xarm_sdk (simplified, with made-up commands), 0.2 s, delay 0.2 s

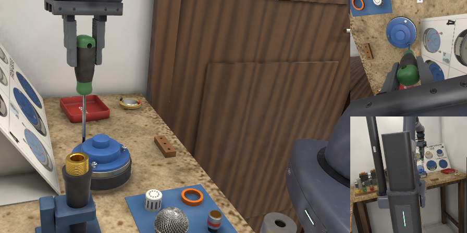R 554 -63 221, 0 1 -100, 80 60 1, 33. Camera 401 495 392, -1 -91 -42, -99 -3 11
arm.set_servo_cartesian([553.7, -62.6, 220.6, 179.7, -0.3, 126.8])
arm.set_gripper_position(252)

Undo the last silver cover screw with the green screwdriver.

arm.set_servo_cartesian([554.4, -62.2, 225.8, 180.2, 0.0, 91.6])
arm.set_gripper_position(181)
